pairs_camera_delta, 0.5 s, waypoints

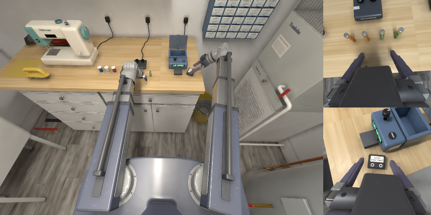R 224 -276 930, -54 20 82, 44 -76 48, 80. L -152 -193 895, 1 3 100, 100 2 -1, 80. Camera 682, 0 -54 -84

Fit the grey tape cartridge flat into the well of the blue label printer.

R: position x=-5 y=+11 z=+22 rotation rx=-4.8 ry=+8.3 rz=-5.3 | L: position x=+0 y=+0 z=+0
